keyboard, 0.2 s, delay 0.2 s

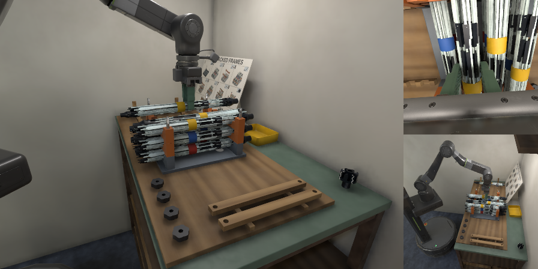R -42 183 722, 0 100 0, 41 0 -91, 31. Base. Camera 343, 0 37 93, 100 -1 0

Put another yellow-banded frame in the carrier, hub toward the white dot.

> f5 w1 e1 x31
